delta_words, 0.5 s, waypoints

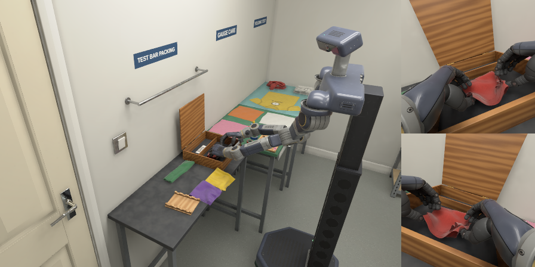R 172 980 1619, -51 82 -25, -82 -38 44, 26, tips 15 26 124, 21 67 125, 4 67 125, -13 68 121, -28 70 109. L 121 981 1523, -7 82 57, 82 37 -44, 26, tips 15 -27 124, 21 -67 125, 4 -67 125, -13 -68 122, -27 -70 109. Base. Camera 1831, 1 48 88, 100 -1 0

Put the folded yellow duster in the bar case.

R right 26 up 59 near 6 tipaway 0 close 1t500499500i500501500m500501500r500501500l500501500 L right 18 up 60 near 19 tipaway 0 open 1t500501500i500499500m500499500r500499500l500499500 B500500500
